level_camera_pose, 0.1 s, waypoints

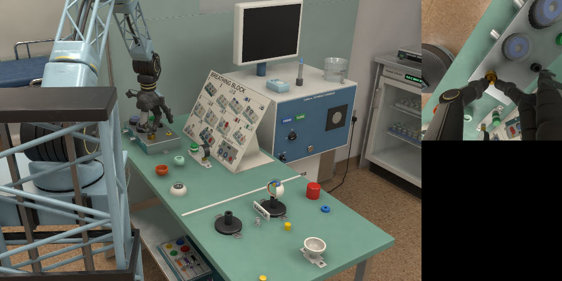R -235 698 1503, 0 100 8, 42 -7 90, 10, tips 0 -18 175, 30 105 172, 0 15 177, -30 99 174. Base. Camera 790, 0 45 89, 100 0 0
R441675626500600508542493590010t500500500i500500500m500500500r500500500 B500500500

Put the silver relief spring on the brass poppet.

R441674626500600508542493590015t500497501i500507495m500504501r500516490
